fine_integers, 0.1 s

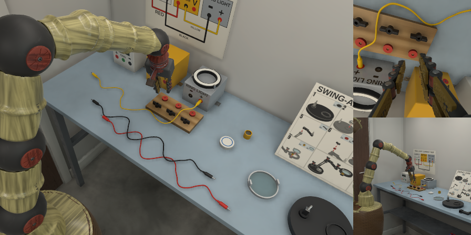R 659 -38 111, 34 6 -94, -24 97 -2, 28. Base. Camera -47 -455 843, 61 29 -74, 52 -85 9
65906,-3834,11059,-3399,27716,311,2774,0,0,0

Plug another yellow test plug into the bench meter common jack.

64947,1372,11408,-5121,26440,218,3202,3,-3,1
